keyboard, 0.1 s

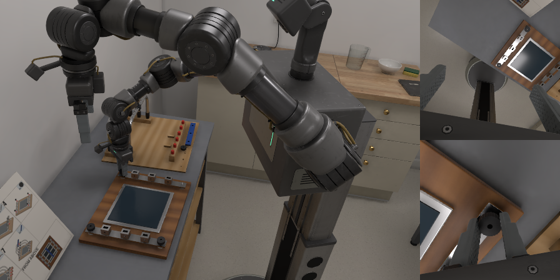R -287 1002 1156, 0 100 0, -62 0 78, 26. L -240 461 688, 0 100 0, -21 0 98, 110. Base. Camera 1054, 4 58 81, 100 -7 0

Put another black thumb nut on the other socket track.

R> e12 x26
